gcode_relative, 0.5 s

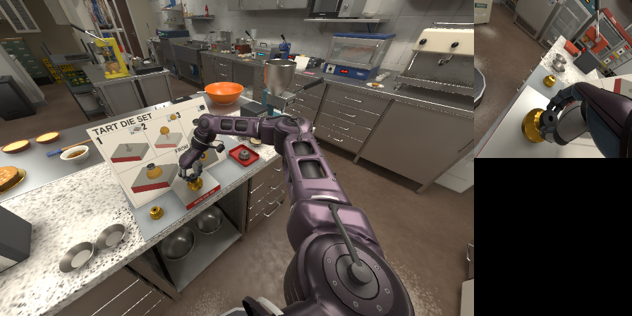R 522 -219 91, -1 0 -100, 16 99 0, 27, tips 13 19 104, 20 59 105, 5 59 105, -8 34 55, -18 33 50. Base. Head -43 41. Camera 113 -61 531, 56 -51 -65, -68 -73 0

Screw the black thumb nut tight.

G91 G1 X-0.1 Y-0.7 Z-0.9 A-0.3 B0.0 C-29.8 S7.0
M100 (thumb) 3.3 28.5 -11.4
M100 (index) -2.1 -14.2 -4.3
M100 (middle) 0.2 -13.1 -5.1
M100 (ring) 0.1 0.1 -1.5
M100 (little) -0.2 0.0 -2.1
